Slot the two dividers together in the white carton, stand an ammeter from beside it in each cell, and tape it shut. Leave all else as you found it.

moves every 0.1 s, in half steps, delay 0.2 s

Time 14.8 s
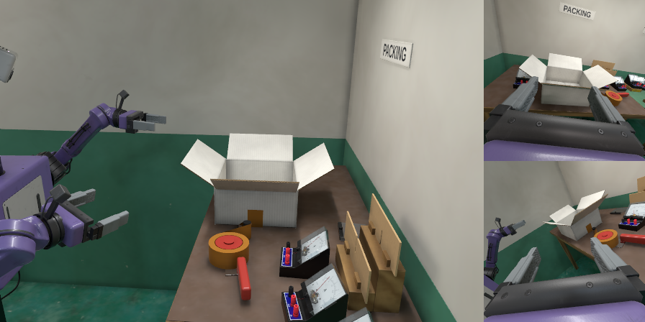C519 R433592446550507586582527450094e341625359 L433581589598507482482500402094e319631619

hold
R500498500 L500498500
R500492500e500492500 L500492500e500492500
R500482500e500482500 L500482500e500482500
R500472500e500470500 L500470500e498470499
R500462500e500462500 L500462500e498462499
R500452500e500454500 L500454500e500454500
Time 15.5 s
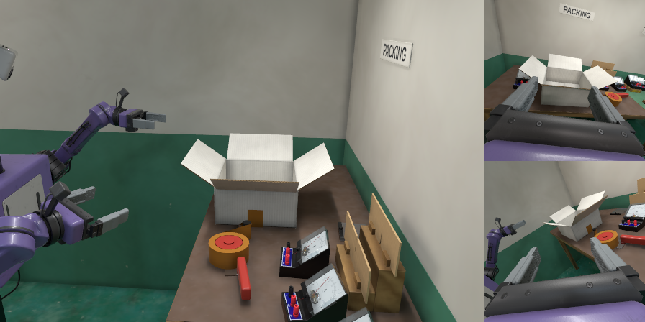C519 R433589446550507586582527450094e342623359 L433578589598507482482500402094e319629619

R500444500e501448498 L500446500e503448502
R500440500e504444498 L500440500e507444504
R500444500e503448499 L500444500e505448503
R500450500e500452500 L500448500e502450501
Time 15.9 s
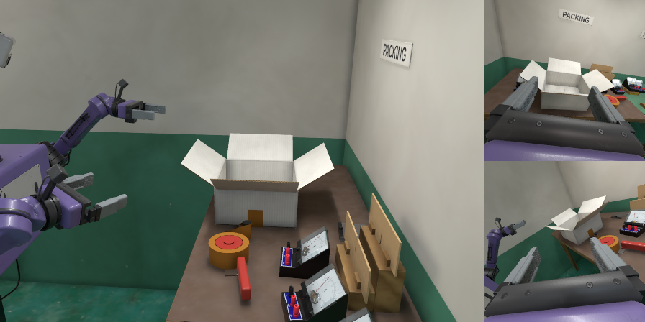C519 R433580446550507586582527450094e342613359 L433568589598507482482500402094e319620620

R500448500e500450500 L500448500e500450500
R500448500e500448500 L500448500e500448500
R500446500e500448500 L500446500e500448500
R500448500e500448500 L500448500e500448500
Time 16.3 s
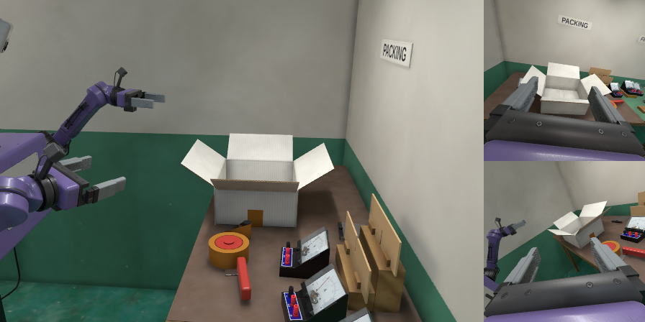C519 R433570446550507586582527450094e342604359 L433559589598507482482500402094e320610620

R500450500e497450501 L500450500e498450499
R500450500e497448501 L500450500e498450499
R500448500e498448499 L500446500e498448499
R500446500e500446500 L498444499e500446500
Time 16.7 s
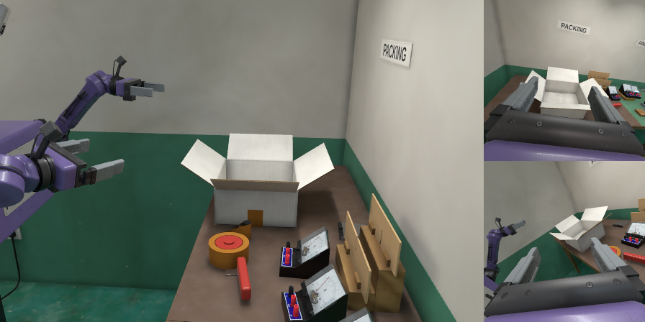C519 R433561446550507586582527450094e342595359 L433549589598507482482500402094e320601620

R500444500e500446500 L500444500e500444500
R500444500e500446500 L500446500e500446500
R500444500e500446500 L500446500e500446500
R500446500e498446499 L500446500e500446500
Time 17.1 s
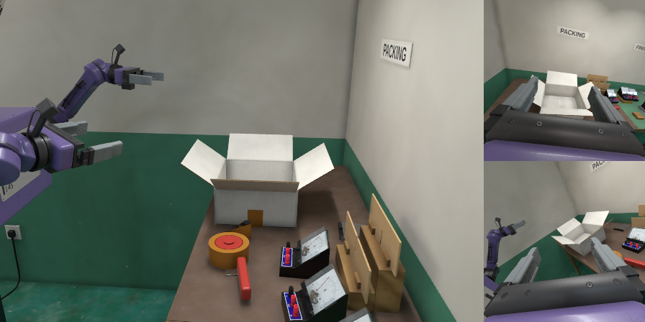C519 R433551446550507586582527450094e342585359 L433539589598507482482500402094e320591620

R500448500e498446499 L500446500e500446500
R500448500e498448499 L500448500e498448499
R500446500e500448500 L500446500e498446499
R498446499e500446500 L500446500e498446499
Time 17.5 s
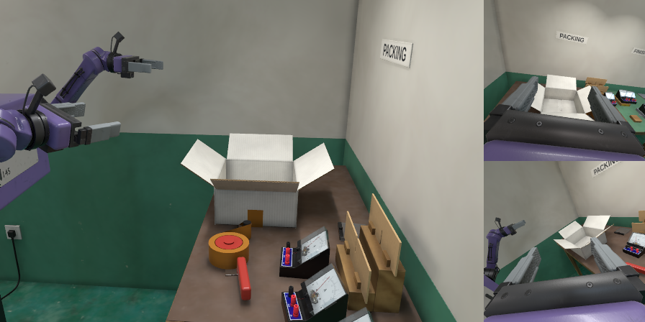C519 R433541446550507586582527450094e342575359 L433530589598507482482500402094e320581620

R498446499e498446499 L500446500e500446500
R500450500e500448500 L500450500e500450500
R500450500e500450500 L500450500e500450500
R500450500e500450500 L500450500e498450499
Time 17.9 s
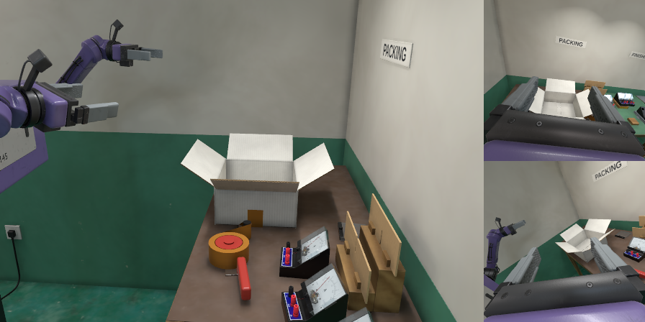C519 R433532446550507586582527450094e342566359 L433520589598507482482500402094e320572620

R500450500e499450502 L500450500e497450498
R500456500e497450501 L498456499e493452496
R500464500e494458501 L498464499e493458496
R500474500e497470501 L500474500e495470497
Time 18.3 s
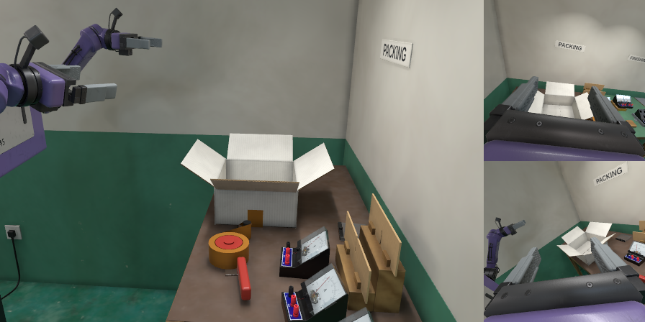C519 R433523446550507586582526450094e342557359 L433511589598507482482500402094e319563619

R500484500e500482500 L500484500e498482499
R500492500
hold
hold
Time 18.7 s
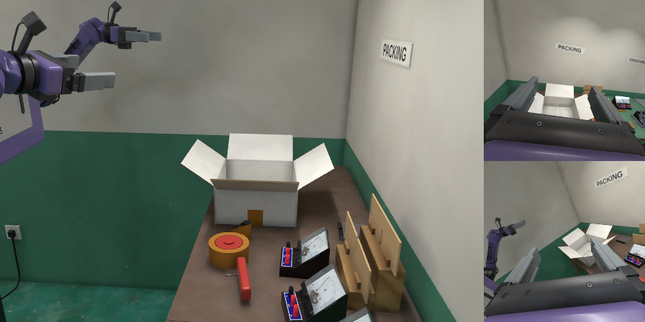C519 R433519446550507586582527450094e341553359 L433508589598507482482500402094e318559619

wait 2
L502494494491504499500
L502488482477508499500
L504478469457516500500
L504468457437524501500
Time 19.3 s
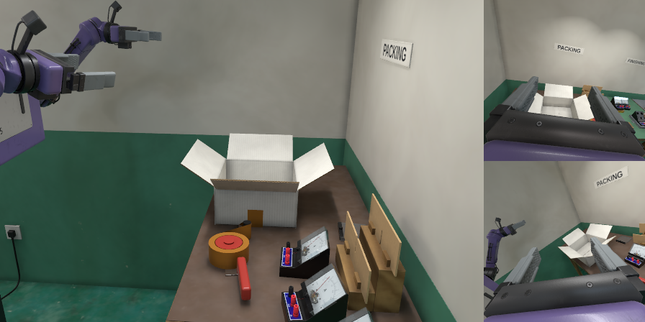C519 R433519446550507586582527450094e341553359 L433507588598506479480495402094e319559619

L503454449416532504500e516490508
L499440447395540507500e516486508
L497424450377546512500e519486511
L497410464358552518500e524482511
